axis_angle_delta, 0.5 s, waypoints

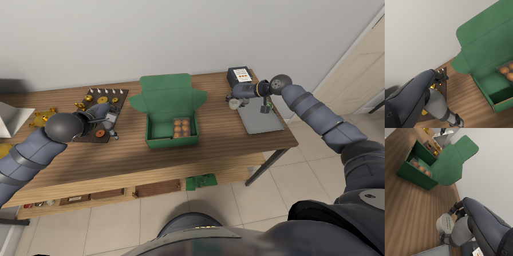R 604 -298 918, 29 2 -96, 50 85 17, 30, tips 15 15 124, 16 75 125, 6 45 63, -10 42 56, -22 41 51. L 526 211 981, 17 -14 -98, -98 0 -17, 96, tips 15 12 123, 21 -104 125, 4 -107 125, -12 -107 122, -28 -104 102. Base. Head -10 55. Camera 121 -13 1462, 56 -10 -82, -17 -98 0

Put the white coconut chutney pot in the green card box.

right position: -6.2 15.4 1.1; rotation: 0.03 0.01 1.00 16.8; gripper: 1.5; thumb: 0.0 0.8 -0.1; index: 0.1 -0.8 -0.1; middle: 0.0 0.0 0.0; ring: 0.0 0.0 0.0; little: 0.0 0.0 0.0
left position: 0.0 0.0 0.0; rotation: -0.05 -1.00 0.04 0.1; thumb: 0.0 -0.1 0.1; index: 0.0 -0.1 -0.1; middle: 0.0 0.0 0.0; ring: 0.0 0.0 0.0; little: 0.0 0.0 0.0
base: 0.0 0.0 0.0
